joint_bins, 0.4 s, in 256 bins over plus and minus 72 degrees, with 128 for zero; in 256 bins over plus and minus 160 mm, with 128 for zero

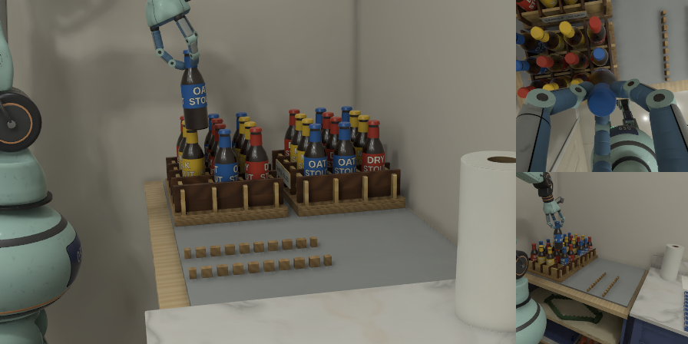R joints -13 -19 119 -10 56 145, 363 49 358, 37 -4 -93, -58 -79 -20, 20, tips 0 -18 146, 16 9 146, -15 9 146. Torso joints 317. Base. Camera 226 -1505 511, 17 95 -25, 98 -18 -3

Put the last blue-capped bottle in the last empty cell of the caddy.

128 135 148 123 102 135 39 128 130 126 126 127 125 130 126 126 128 128 128 128
